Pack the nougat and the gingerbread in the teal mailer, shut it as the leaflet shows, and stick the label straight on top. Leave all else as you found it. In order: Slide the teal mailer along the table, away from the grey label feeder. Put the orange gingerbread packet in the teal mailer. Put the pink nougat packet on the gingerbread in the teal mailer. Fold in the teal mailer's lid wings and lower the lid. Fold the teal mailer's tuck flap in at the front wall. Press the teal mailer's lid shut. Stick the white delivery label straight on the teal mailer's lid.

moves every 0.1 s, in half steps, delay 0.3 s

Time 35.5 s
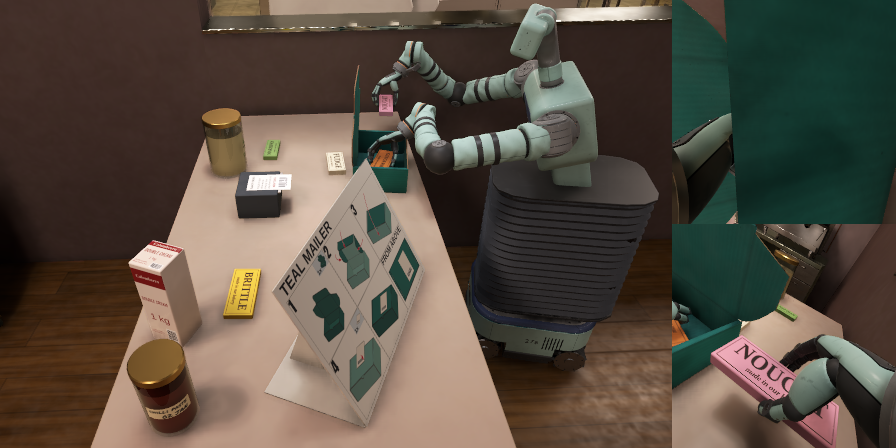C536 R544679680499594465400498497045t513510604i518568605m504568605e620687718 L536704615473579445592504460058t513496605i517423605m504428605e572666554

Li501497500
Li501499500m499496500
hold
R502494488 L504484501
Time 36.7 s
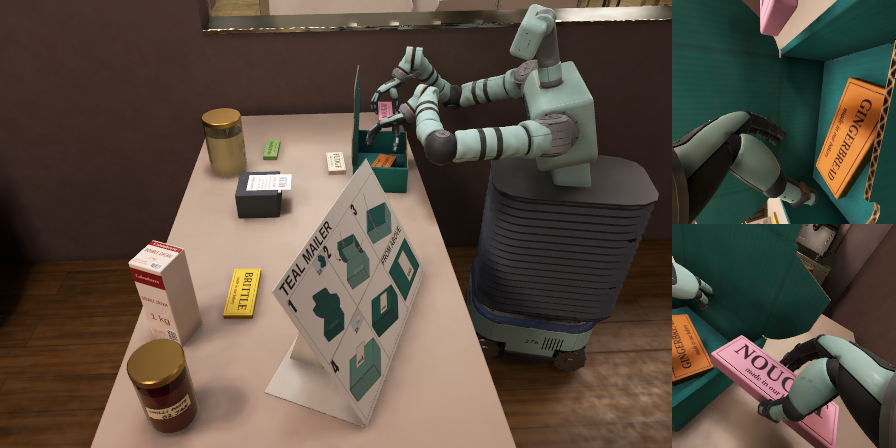C536 R542680661500594467400498494045t513510604i518568605m504568605e614686711 L536685610471581448591507460067t513500605i518421605m503420605e571657551

R491496401502496500500e471490435 L490458436531498521500m500501500
R492500404500496500500 L491460438531498521500t500492500i500505500m500502500
R492502406500496500500 L491460438529500521500t500499500i500501500m500501500
R490516418500496500500 L489460440531500521500i500499500
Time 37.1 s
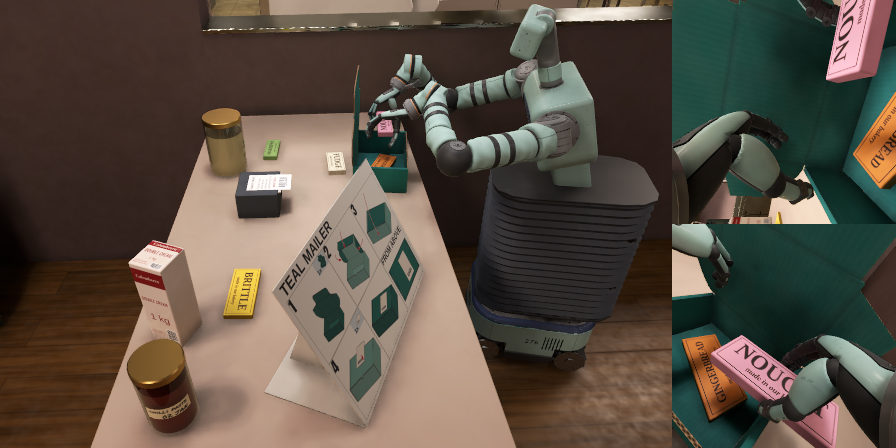C536 R539680639502595468400499491045t513510604i518568605m504568605e606684697 L532673596459585466589528464056t513495605i518427605m503426606e576654531

R491540438t502513499m499499499 L489462440531500521500i500498500
R492560458500498502500 L486464443531500523500
R493570477 L486464447531500523500
R495564491 L483468449531500521500
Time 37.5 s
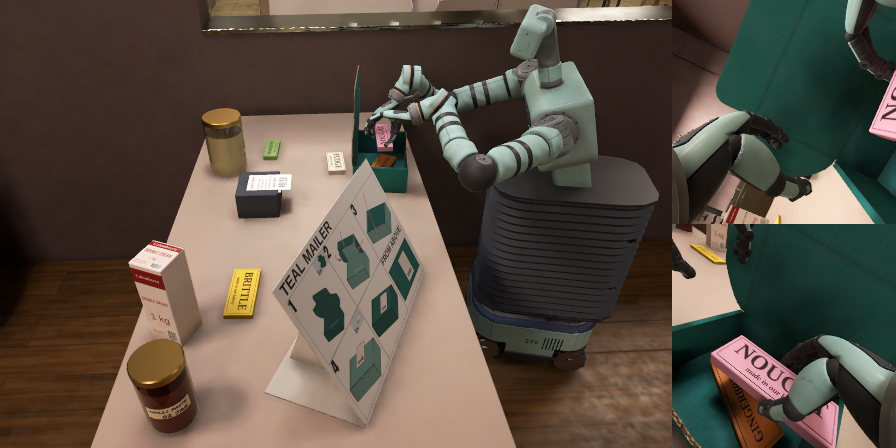C536 R537684619504595469401500487045t513510604i518568606m504568605e601682683 L529665582446583487583550474053t512493605i518428605m503427606e586654512

R499548496 L479472450531500521500
R500534498e508510503 L476476456531500521500
R502524500e503504507 L472482461529500521500
R502512502 L463490466531500523500e514516490
